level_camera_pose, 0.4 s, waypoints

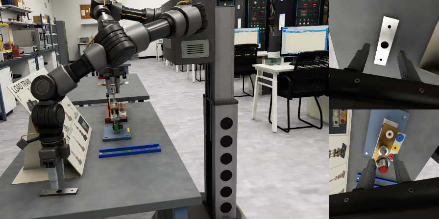R -253 271 1410, 1 100 0, 77 0 64, 33. L -351 436 857, 0 100 -1, -3 1 100, 55. Base. Camera 1242, -1 25 97, 100 5 0
R437568602501600500577500564033 L412609464500600499497501600055 B500500500

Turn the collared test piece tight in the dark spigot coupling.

R437568603501600500490500599033 L412609464500600500498500600055
